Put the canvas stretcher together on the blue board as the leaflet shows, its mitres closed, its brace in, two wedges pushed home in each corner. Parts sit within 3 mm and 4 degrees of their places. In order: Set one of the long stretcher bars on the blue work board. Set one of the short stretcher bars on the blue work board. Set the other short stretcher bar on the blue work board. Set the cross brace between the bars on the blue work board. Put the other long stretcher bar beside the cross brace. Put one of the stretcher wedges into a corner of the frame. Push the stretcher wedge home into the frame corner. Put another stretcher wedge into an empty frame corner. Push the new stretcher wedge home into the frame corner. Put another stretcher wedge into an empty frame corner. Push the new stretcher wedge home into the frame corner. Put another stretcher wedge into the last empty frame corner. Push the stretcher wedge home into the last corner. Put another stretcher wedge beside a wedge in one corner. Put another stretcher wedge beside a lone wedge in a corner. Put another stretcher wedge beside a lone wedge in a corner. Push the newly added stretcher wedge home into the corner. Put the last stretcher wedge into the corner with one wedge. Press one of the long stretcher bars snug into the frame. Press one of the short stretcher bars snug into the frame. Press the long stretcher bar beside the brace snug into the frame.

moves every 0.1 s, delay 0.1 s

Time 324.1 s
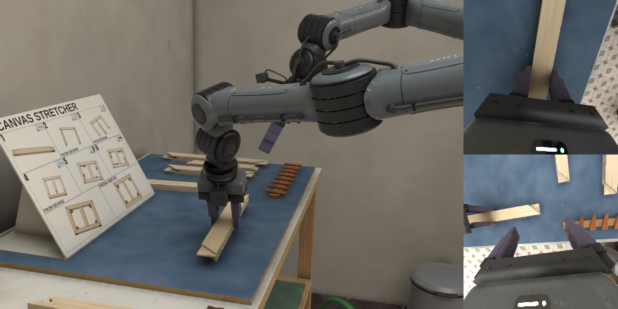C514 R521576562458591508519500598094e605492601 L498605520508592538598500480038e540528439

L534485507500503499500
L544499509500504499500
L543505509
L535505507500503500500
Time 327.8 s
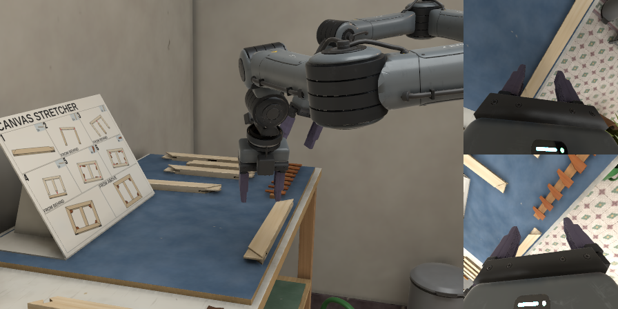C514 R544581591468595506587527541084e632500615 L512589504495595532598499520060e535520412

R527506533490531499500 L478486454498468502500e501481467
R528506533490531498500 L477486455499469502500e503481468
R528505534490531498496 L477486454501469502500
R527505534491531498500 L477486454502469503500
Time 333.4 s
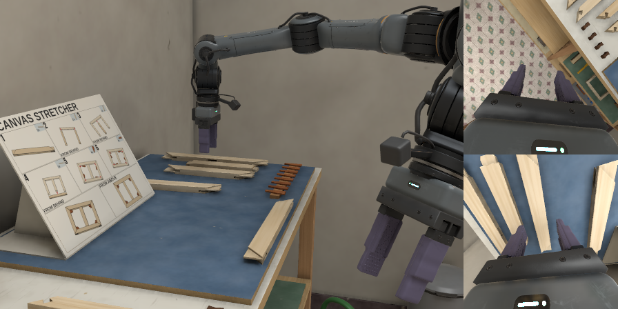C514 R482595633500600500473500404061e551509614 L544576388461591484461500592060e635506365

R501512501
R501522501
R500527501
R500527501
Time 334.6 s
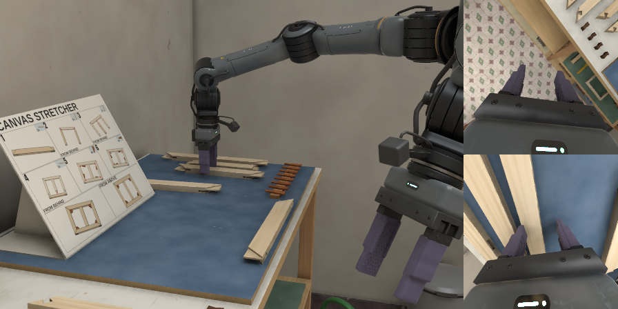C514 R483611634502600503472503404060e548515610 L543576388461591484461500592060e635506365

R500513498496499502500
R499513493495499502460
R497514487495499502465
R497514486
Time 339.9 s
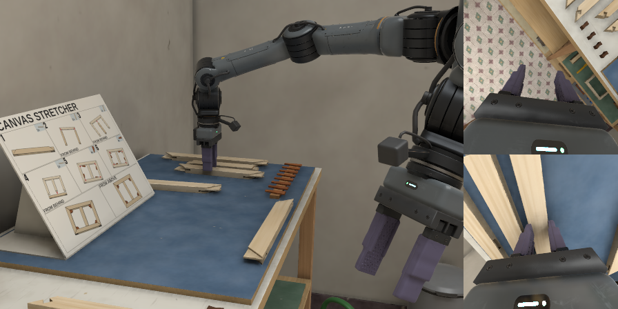C514 R484611637501600504471504404031e548515611 L543576389461591484461499592060e635506365

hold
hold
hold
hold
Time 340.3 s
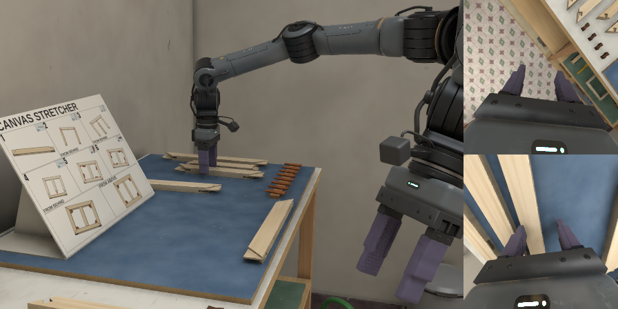C514 R483611634501600503471503404061e548515610 L543576388461591484461500592060e635506365

hold
hold
R500502498
R501490499
R503478501497499500500
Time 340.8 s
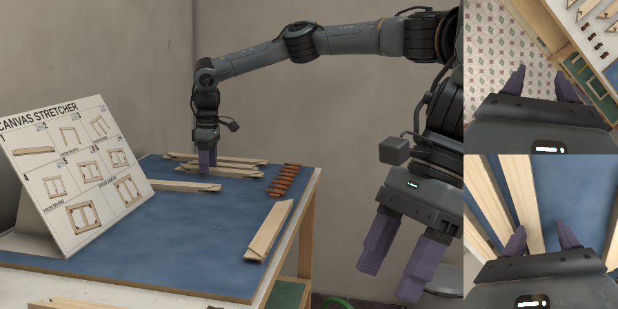C514 R483610633501600502472502404062e548514611 L544576387461591484461500592060e635507365

R506471503497501498492
R511472503497502496500
R516478504498503494490
R514485504498502494500
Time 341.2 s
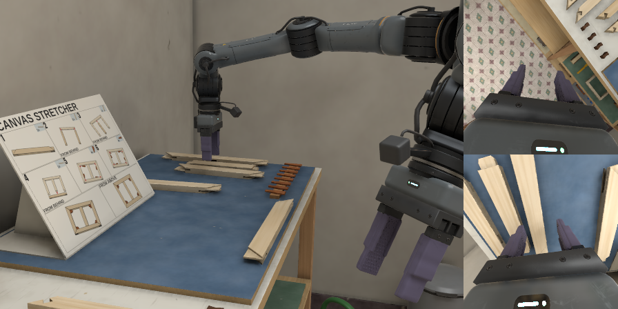C514 R485600635504600499471500404062e550511613 L543576388461591484461500592060e635506365

R509491502499501496500
R504496501500501498500
hold
hold
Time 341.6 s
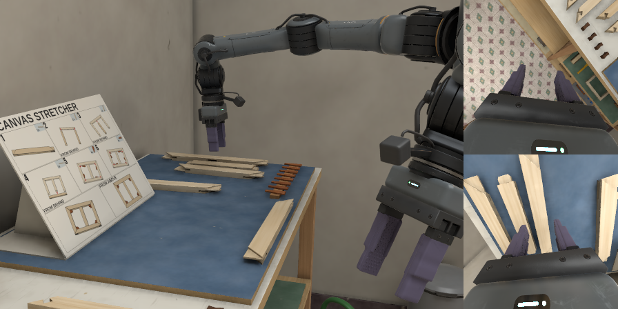C514 R490595636509600497468500405052e549510612 L544576388461591484461500592060e635506365

hold
hold
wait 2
R500512500
R500524500
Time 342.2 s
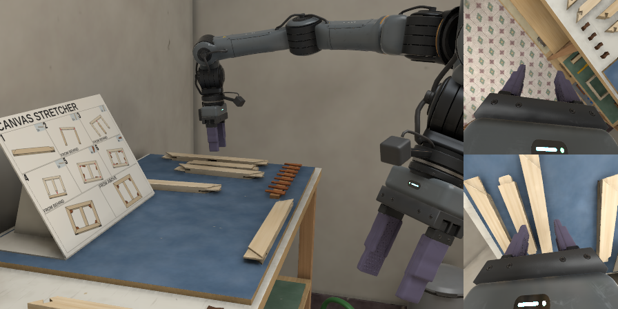C514 R490596636509600497468500405052e549511611 L544576388461591484461500592060e635506365

R501528500
R501527500
R500525500500500500500
R500522500e494508494
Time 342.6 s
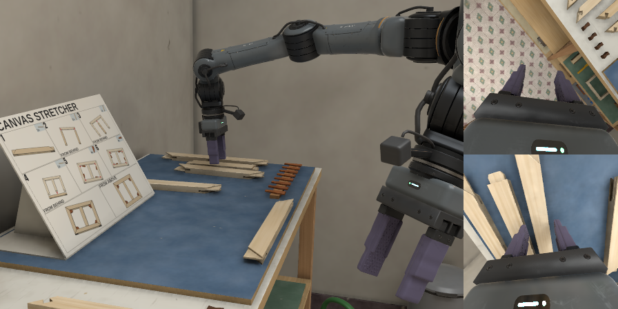C514 R490608636510599497468500405052e547516609 L544576388461591484461500592060e635506365

R500516500e496506496
R500511500e498505498
R500506501500500500500e499502499
hold
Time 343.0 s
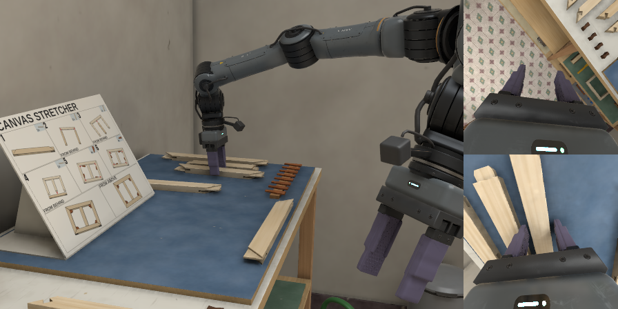C514 R490614636510599497469500405052e546518607 L544576388461591484461500592060e635506365

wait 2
R500500500500500500460
R500500500500500500460
R500500500500500500460
hold
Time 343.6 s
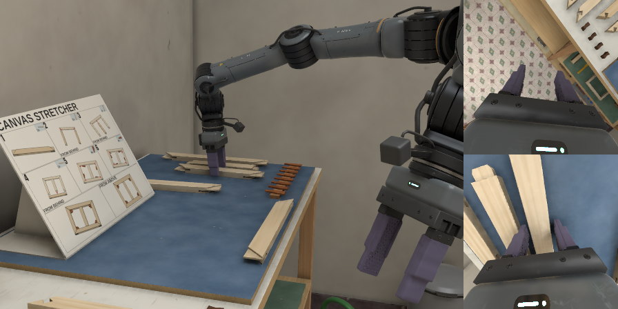C514 R490614636510599497468500405052e545517607 L544576388461591484461500592060e635506365

hold
R500500500500500500460
R500500500500500500490
R500500500500500500490
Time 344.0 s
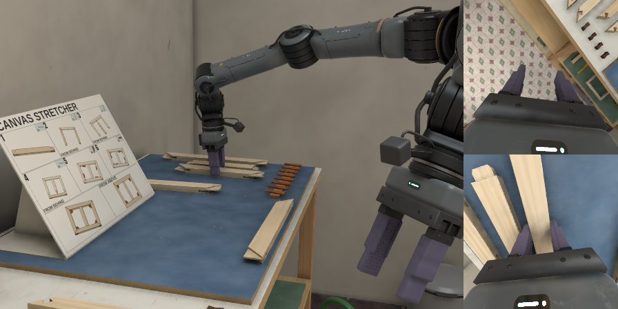C514 R490614636510599497468500405038e545517607 L544576388461591484461500592060e635506365

R500500500500500500490
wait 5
R500485500
R499470498500498500500
R498466489500492500500
R497471478500485499500
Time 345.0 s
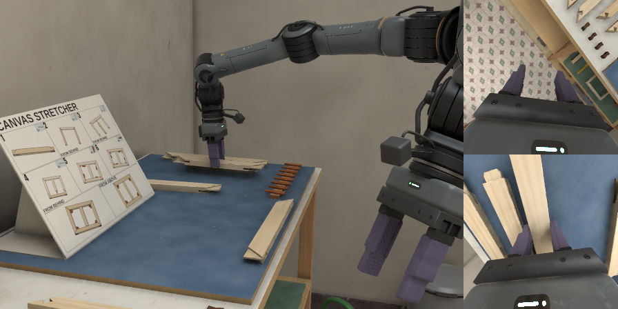C514 R490604634510599497474500404038e548512611 L543576388461591484461500592060e635506365

R496483464500477499500
R495495454499470500500
R494500451499467500500
R494501451500468500500
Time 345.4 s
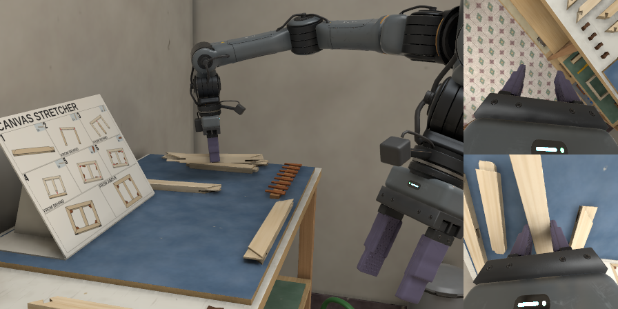C514 R488600616511599502516500401038e550510612 L544576388461591484461500592060e635506365

R493501450500467500500
R493502451499467500500
R493502451499467500500e487493485 Le500500501
R494501450500468500500
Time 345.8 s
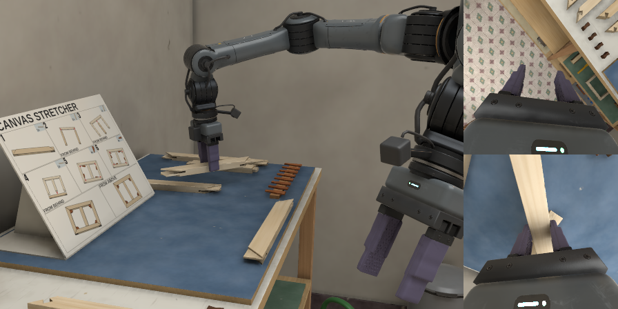C514 R485600597509599506557500418038e547509609 L544576388461591484461500592060e635506365

R493500451500468500500
R493501451500467500500
R493501451500467500500
R493501450500468500500
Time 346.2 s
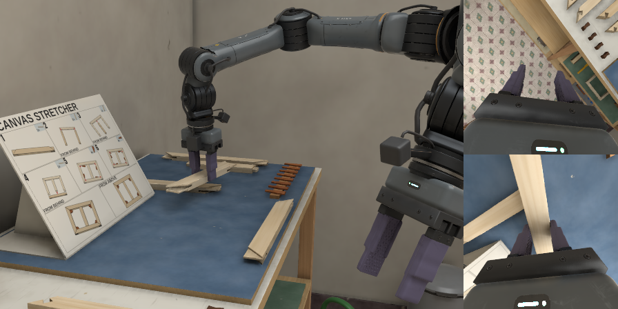C514 R482601575505599510590500456038e540507601 L544576388461591484461500592060e635506365

R493501450500468500500e484493471
R493501451499467500500
R493501451499467500500
R494502451500467500500
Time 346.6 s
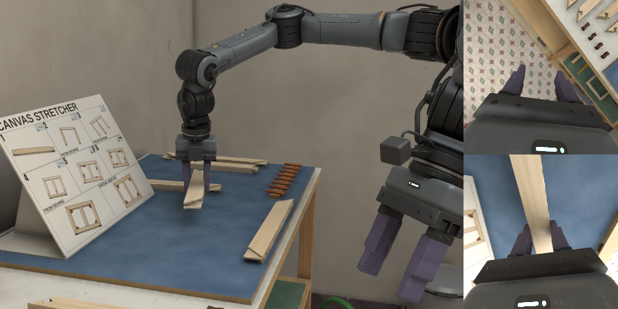C514 R478601550499599510599500511038e531504585 L544576388461591484461500592060e635506365

R493501449500467500500
R493501449500468500500
R493501450500468501500
R493501451500467501500e493497462
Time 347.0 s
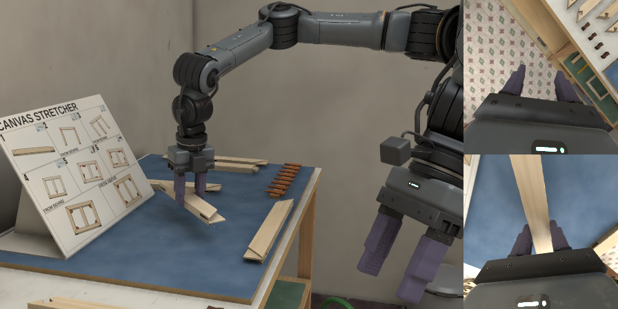C514 R475602528494599509581500558038e527504569 L544576388461591484461500592060e635506365

R493501450499467500500e495495461
R493500450499468500500
R494500456500471500500
R495500462500476501500
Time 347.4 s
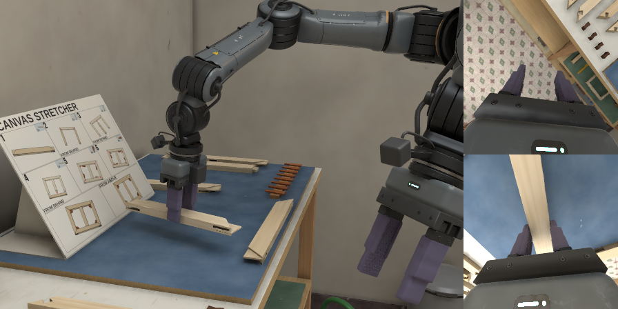C514 R472603506491599505545500589038e525503552 L544576388461591484461500592060e635507365

R496501474500483501500
R498500485500490500500
R499500493499495500500
hold
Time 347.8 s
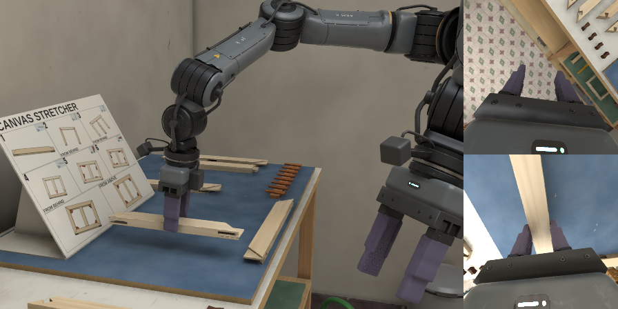C514 R471603498490599503528500596038e525503545 L544576388461591484461500592060e635507365

R500500501500500500500
hold
R500501500
R500509500
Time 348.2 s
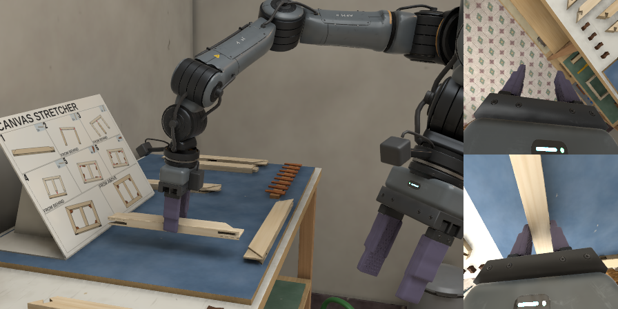C514 R471603498490599503528500596038e525503545 L544576388461591484461500592060e635507365

R500518500
R500521501
R499519500
R499515500501500500500
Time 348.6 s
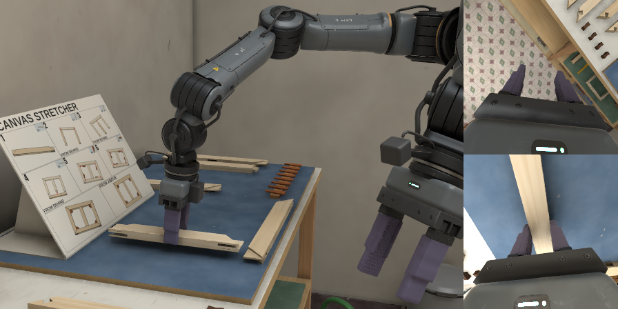C514 R471610498490599503528500596038e525507544 L544576388461591484461500592060e635507365

R500511500
R504505499
R507501498e500504506
R509501498
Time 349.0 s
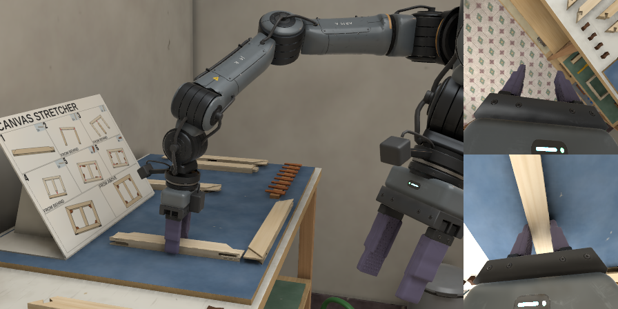C514 R472614498490599503528500596038e525510542 L543576388461591484461500592060e635507365

R510501498
R511501497
R511501497500500500500
R510501498
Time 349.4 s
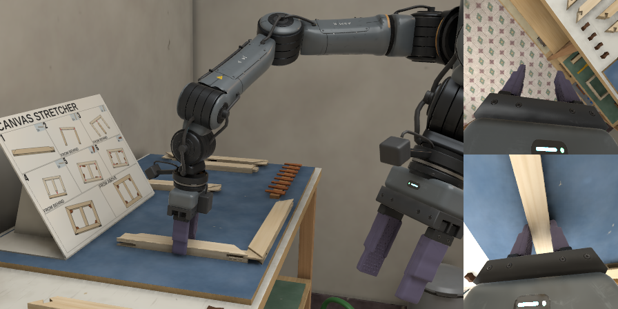C514 R477614497490599503528500596038e525511546 L544576388461591484461500592060e635507365

R510501498
R510501497
R510501497
R507501498
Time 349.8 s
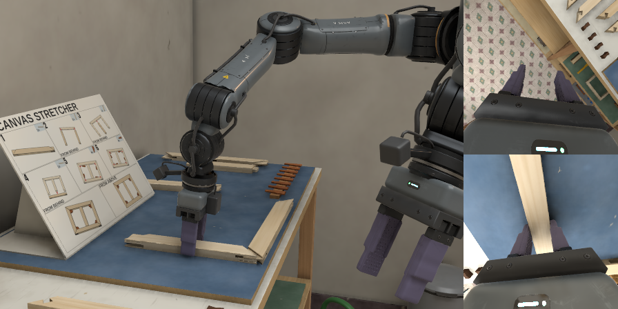C514 R480614496490599503528500596038e525510547 L544576388461591484461500592060e635507365

R504501499
R503501500
R503501500
hold
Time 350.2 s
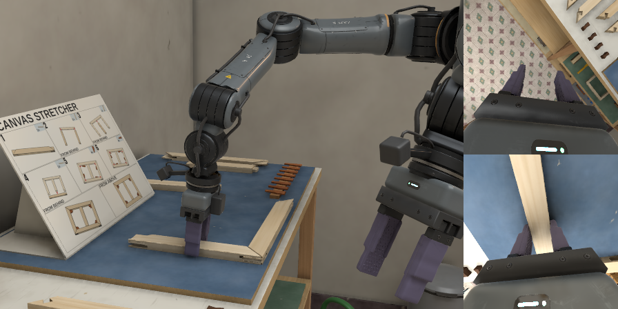C514 R482614495490599503528500596038e525510548 L544576388461591484461500592060e635507365

hold
hold
R501501500500500500514
hold
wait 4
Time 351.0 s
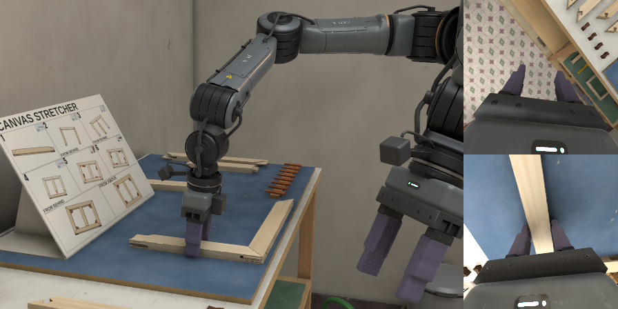C514 R483614495490599503528500596052e525510548 L544576388461591484461500592060e635507365

hold
hold
hold
R500484499
R499469500
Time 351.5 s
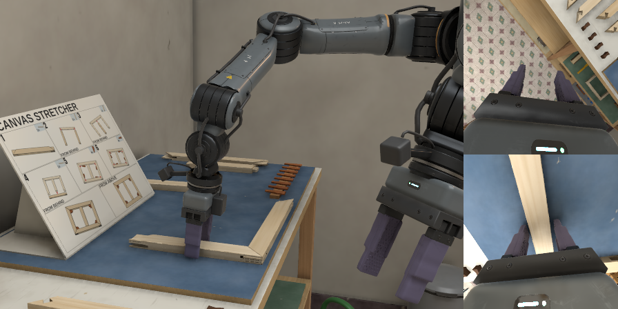C514 R483612495490599503528500596052e525509548 L544576388461591484461500592060e635507365

R494462506500500501500
R490465514501499503503
R480475527501497505500
R472487538501496507505e502490527
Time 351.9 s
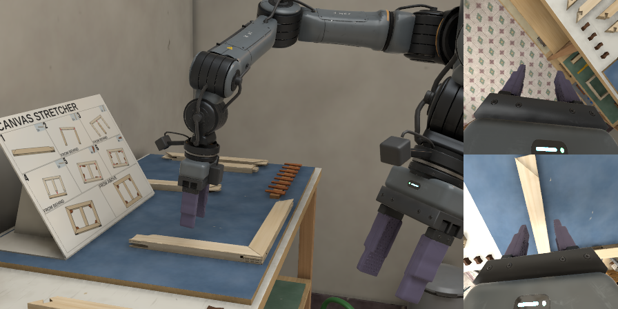C514 R478597501485599503526501597052e525501556 L544576387461591484461500592060e635507365

R468495544502497509500e503493528
R467497544502497509505
R467498544502496509500e505505532
R466497545502496510500e505508531
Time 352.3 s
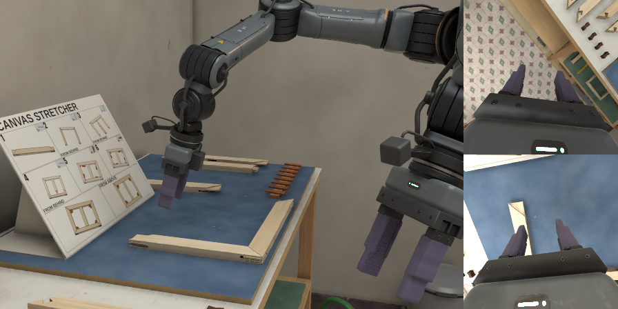C514 R465596518474596505521501598059e526499565 L544576388461591484461500592060e635507365

R466497545502496510500e506504528
R468497543502497509503e506504524
R471497539502497508500e507504522
R475498534502497507500e506505518
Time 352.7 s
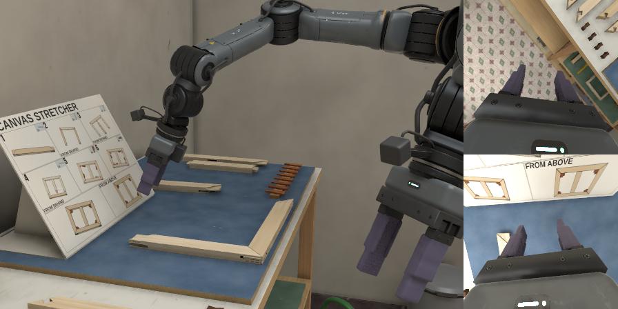C514 R451594538460592506516500599062e529501577 L544576388461591484461500592060e635507365

R482498524501498505500e505503513
R489499514501499503500e503505508
R495500506e503503505
R499501502500500501500
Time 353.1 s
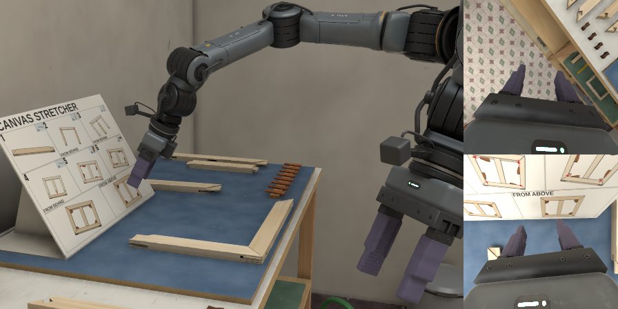C514 R444594547455589507513499599062e531504583 L544576388461591484461500592060e635506365

hold
hold
B499499500
B494494497
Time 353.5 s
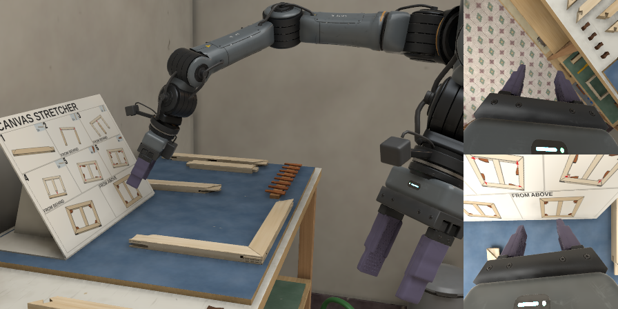C514 R444594547454589506513500599062e531504584 L544576388461591484461500592060e635506365

B485484493
B475473489
B467464486
B463460485
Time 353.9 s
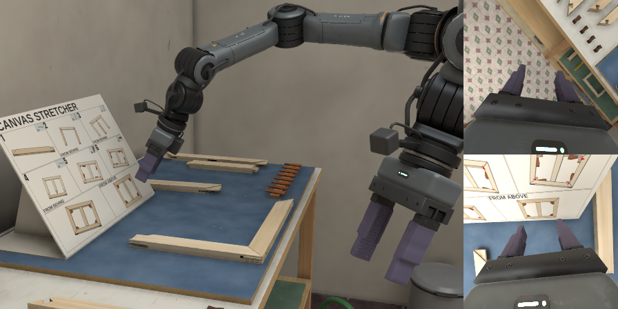C514 R449594567454589508516499599062e537504601 L544576405460591485464500593060e635506380

B463460485
B467465487
B475473489
B485484493
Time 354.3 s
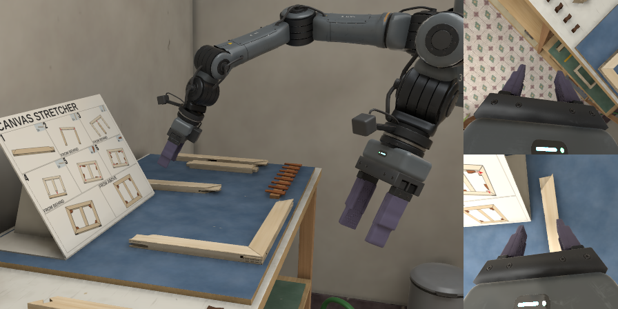C514 R457594595455589510520499598062e545504622 L546576429460591487468500595060e635506397

hold
hold
hold
hold
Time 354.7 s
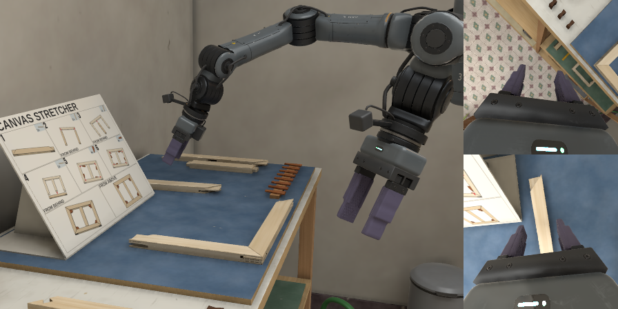C514 R458594598454589510520500598062e548504628 L546576431460591487468500595060e635506403

hold
hold
hold
R500512500
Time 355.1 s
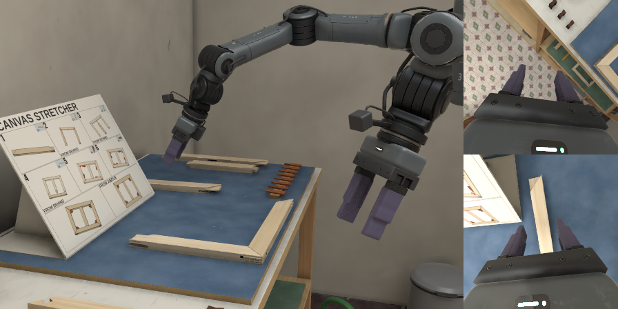C514 R458594599455589510520500598062e548504628 L546576432460591487468500595060e635506403

R500523501
R500527500
R500526499
R500524500
